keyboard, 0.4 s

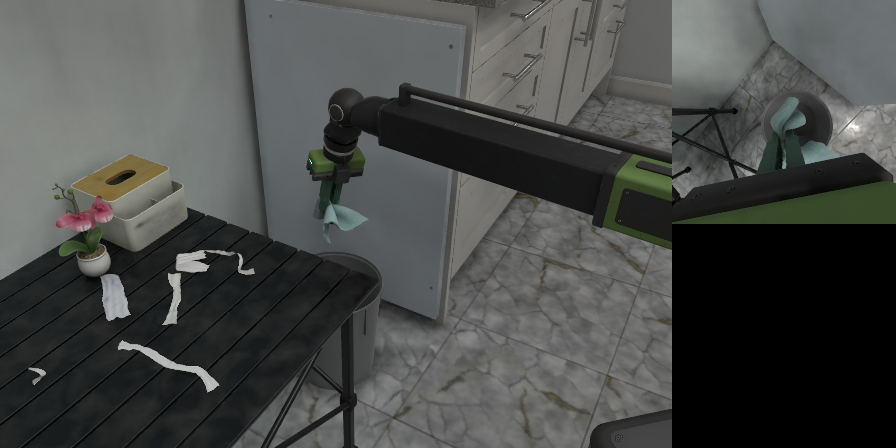R -36 730 1146, -18 97 14, 92 12 36, 8. Camera 1208, -1 56 83, 100 2 0

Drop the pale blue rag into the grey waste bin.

> f40 x3
